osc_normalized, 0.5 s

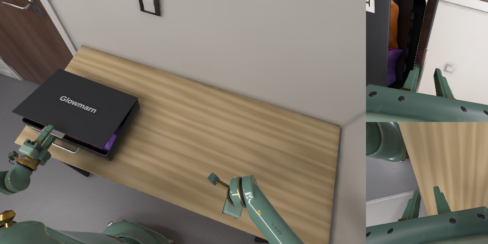R 395 -314 992, 1 0 -100, 100 0 1, 30. L 400 383 973, 99 0 -11, 11 1 99, 32. Base. Camera 242 -190 1838, 39 13 -91, 36 -93 2

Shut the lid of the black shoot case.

[0.000, 0.000, 0.000, 0.000, 0.000, 0.000, 0.46, -0.028, -0.001, -0.072, 0.001, -0.038, 0.000, 0.42, 0.000, 0.000, 0.000]
